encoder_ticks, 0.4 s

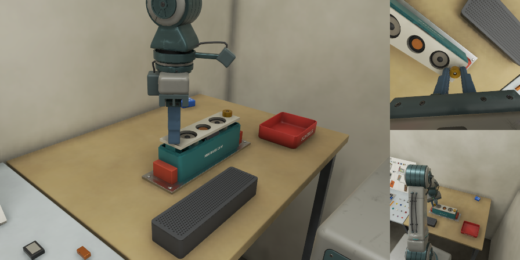R joints -20 28 2 118 -2 34 156, 472 161 891, 1 0 -100, -74 68 -1, 21. Torso joints 511. Camera 69 514 1138, 64 -65 -41, -70 -71 2
1823,2361,2072,3387,2022,2439,3823,21,511

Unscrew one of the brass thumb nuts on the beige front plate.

1910,2367,2175,3385,1943,2449,3458,11,511
